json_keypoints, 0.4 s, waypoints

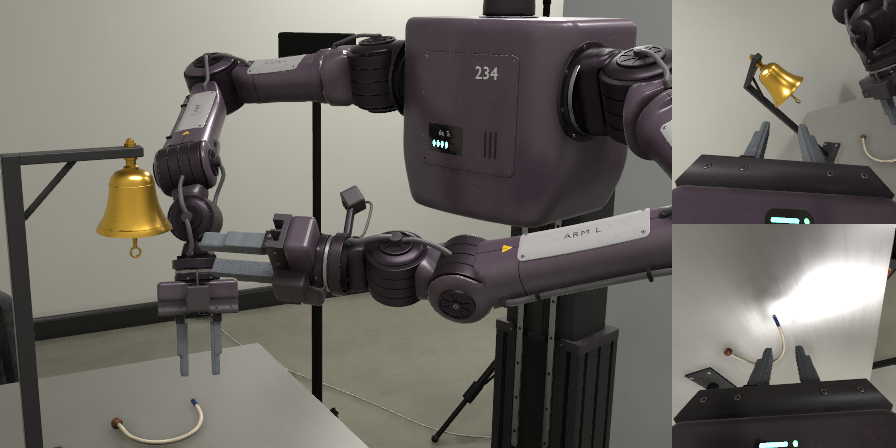R 429 -224 67, 18 27 -95, -83 56 0, 32. L 516 -46 284, 56 -83 0, -52 -35 -78, 40. Base. Camera 1088 778 567, -66 -72 -24, -74 67 0
{"right": {"points": [407.5, -256.4, 180.7, 450.7, -238.5, 67.1, 407.6, -209.7, 67.1]}, "left": {"points": [449.4, 53.6, 284.3, 500.6, -56.5, 260.8, 531.6, -35.8, 307.9]}, "base": [0.0, 0.0, 0.000]}

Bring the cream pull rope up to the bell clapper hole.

{"right": {"points": [422.7, -233.2, 128.3, 466.7, -216.7, 14.8, 424.9, -185.9, 15.0]}, "left": {"points": [449.2, 53.8, 284.5, 500.5, -56.3, 260.9, 531.4, -35.6, 308.0]}, "base": [-0.1, 0.1, 0.000]}
